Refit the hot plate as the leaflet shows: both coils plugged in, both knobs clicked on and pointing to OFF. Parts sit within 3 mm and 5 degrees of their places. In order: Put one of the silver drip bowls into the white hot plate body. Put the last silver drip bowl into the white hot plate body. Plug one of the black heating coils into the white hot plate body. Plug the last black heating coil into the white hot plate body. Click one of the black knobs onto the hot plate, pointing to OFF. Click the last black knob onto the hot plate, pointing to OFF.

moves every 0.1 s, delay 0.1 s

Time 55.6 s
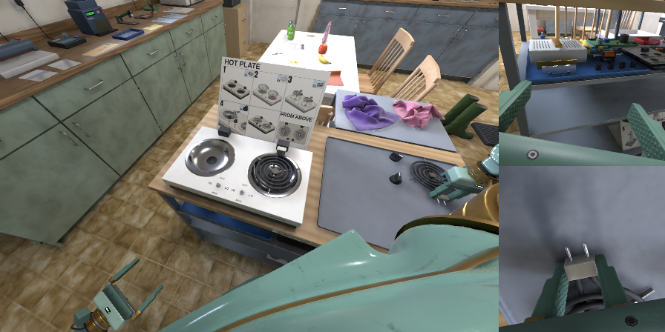C553 R662633315500600500405500532032e633538262 L416664262558513580578517440110e420608177 E476553

R500498500500499500500
R500490500500495500500
R499480500500490500500
R495472500500484500500
R488468503501479500500
R475470506501477500500e500491483
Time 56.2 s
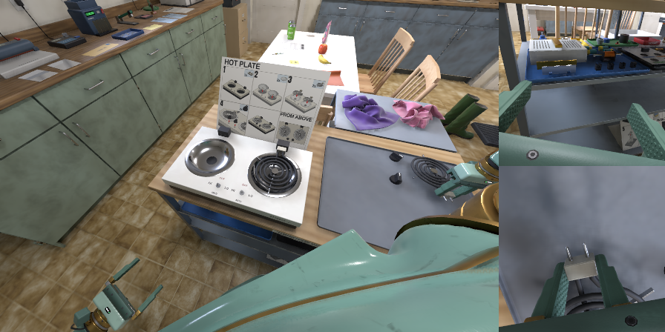C553 R660624316500600499401501514031e633534257 L416664262558513580578517440110e419608177 E476553

R461476510500477500500e500494489
R453480512500478500500e500495495
R449481513500478501500
R448482512500477501500
R448483512500477501500
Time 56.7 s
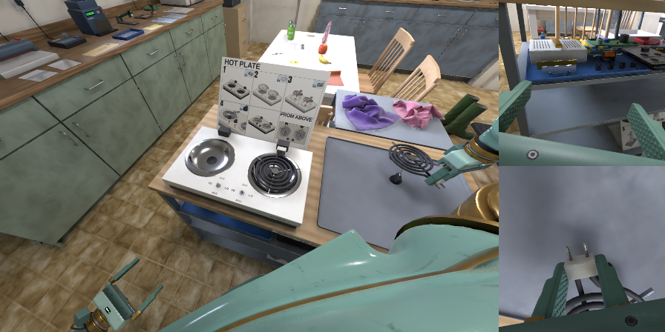C553 R641613320501600500403501476031e633531254 L416664262558513580578517440110e419608177 E476553

R447486513500477501500e500501510
R447488514500477501500e500504515
R447490514501477501500e499505519
R447493513500478502500
R447496513500478501500
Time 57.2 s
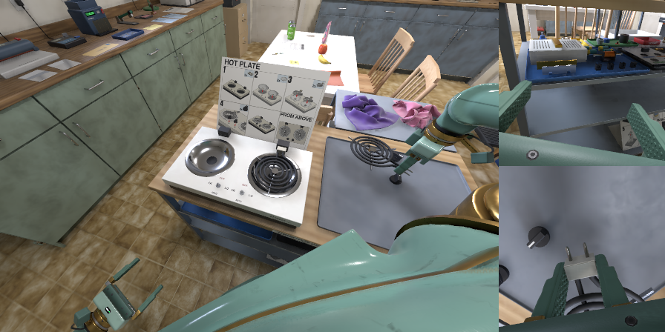C553 R614606327502600500422501437031e632531261 L416664262558513580578517440110e420608177 E476553

R446497513500477501500
R447499513500477501500
R447499513501478501500
R446499513501477501500
R447499513500477501500
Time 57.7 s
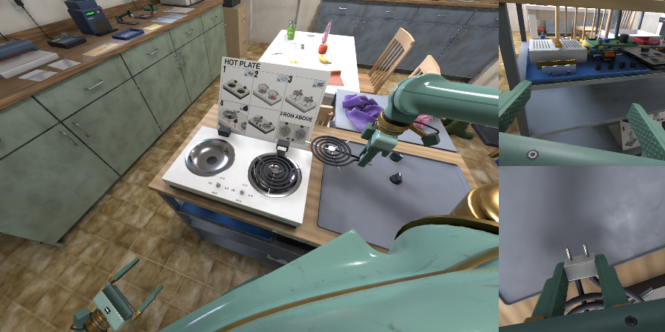C553 R582605335502600500459500409031e627537284 L416664262558513580578517440110e420608177 E476553

R447499513500477501500
R447499513500478501500
R447499513500478501500e472510541
R447499513501478501500e468509539
R447498513501477501500e465508537
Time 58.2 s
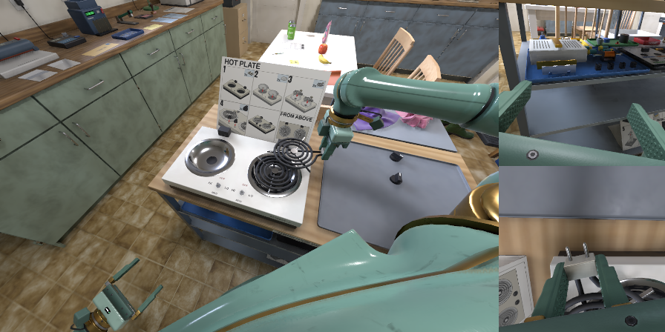C553 R554605342502600499500499400031e612544307 L416663262558513580578517440110e420608177 E476553

R447499512500477501500
R447499513500477501500
R447499513500478502500
R447499513500478502500
R448499513501478501500
